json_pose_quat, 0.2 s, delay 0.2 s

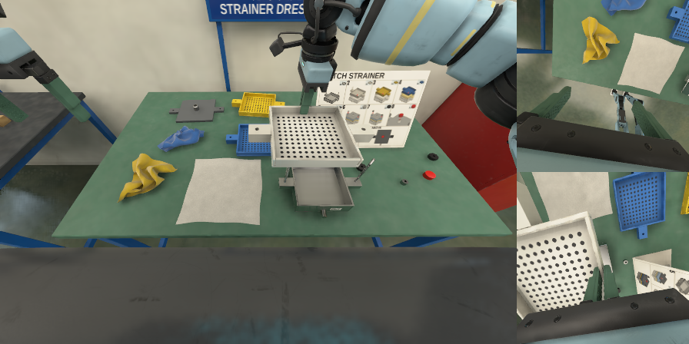R 556 -122 297, -1 0 -100, 100 0 -1, 6. L 422 387 376, 0 0 -100, 0 -100 0, 110. Base. Head 0 54. Camera 149 0 572, 58 0 -81, 0 -100 0
{"right": {"position": [0.556, -0.122, 0.297], "rotation": [0.003, -0.707, -0.707, 0.003], "gripper": 0.006}, "left": {"position": [0.422, 0.387, 0.376], "rotation": [0.001, 1.000, 0.000, 0.000], "gripper": 0.110}, "base": [0.000, 0.000, 0.000], "head": [-0.001, 0.950]}

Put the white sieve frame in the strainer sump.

{"right": {"position": [0.565, -0.175, 0.276], "rotation": [0.006, -0.707, -0.707, 0.006], "gripper": 0.000}, "head": [-0.003, 0.950]}
